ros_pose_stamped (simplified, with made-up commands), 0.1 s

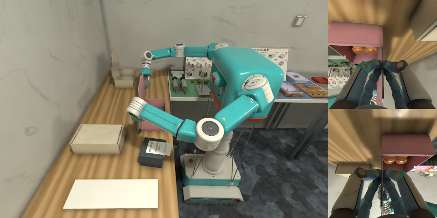R 572 -114 148, 2 67 -75, -71 53 46, 2, tips 0 -9 121, 6 0 122, 0 6 123, -9 0 123. L 570 206 146, 9 -67 -74, 65 60 -46, 1, tips 0 7 122, 7 0 123, 0 -7 122, -8 0 122. Base. Camera 454 892 692, -1 -81 -59, -100 0 3
right_pose: {position: {x: 0.5717, y: -0.1138, z: 0.1478}, orientation: {x: -0.358, y: 0.863, z: 0.325, w: 0.146}}
right_gripper: {position: 0.0017}
right_thumb: {thumb_x: 0.0000, thumb_y: -0.0092, thumb_z: 0.1210}
right_index: {index_x: 0.0064, index_y: 0.0000, index_z: 0.1224}
right_middle: {middle_x: 0.0000, middle_y: 0.0059, middle_z: 0.1232}
right_ring: {ring_x: -0.0090, ring_y: 0.0000, ring_z: 0.1226}
left_pose: {position: {x: 0.5703, y: 0.2055, z: 0.1457}, orientation: {x: 0.310, y: 0.878, z: -0.323, w: 0.168}}
left_gripper: {position: 0.0012}
left_thumb: {thumb_x: 0.0000, thumb_y: 0.0073, thumb_z: 0.1224}
left_index: {index_x: 0.0069, index_y: 0.0000, index_z: 0.1231}
left_middle: {middle_x: 0.0000, middle_y: -0.0073, middle_z: 0.1224}
left_ring: {ring_x: -0.0076, ring_y: 0.0000, ring_z: 0.1223}
base: {forward: 0.0000, left: 0.0000, turn_left: 0.000}

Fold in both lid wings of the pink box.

right_pose: {position: {x: 0.5670, y: -0.1126, z: 0.1472}, orientation: {x: -0.312, y: 0.880, z: 0.316, w: 0.167}}
right_gripper: {position: 0.0002}
right_thumb: {thumb_x: 0.0000, thumb_y: 0.0115, thumb_z: 0.1049}
right_index: {index_x: -0.0274, index_y: 0.0000, index_z: 0.0904}
right_middle: {middle_x: 0.0000, middle_y: -0.0291, middle_z: 0.0890}
right_ring: {ring_x: 0.0247, ring_y: 0.0000, ring_z: 0.0916}
left_pose: {position: {x: 0.5661, y: 0.2049, z: 0.1461}, orientation: {x: 0.267, y: 0.892, z: -0.312, w: 0.187}}
left_gripper: {position: 0.0000}
left_thumb: {thumb_x: 0.0000, thumb_y: -0.0172, thumb_z: 0.1030}
left_index: {index_x: -0.0295, index_y: 0.0000, index_z: 0.0896}
left_middle: {middle_x: 0.0000, middle_y: 0.0256, middle_z: 0.0914}
left_ring: {ring_x: 0.0252, ring_y: 0.0000, ring_z: 0.0923}
base: {forward: -0.0001, left: 0.0000, turn_left: 0.000}
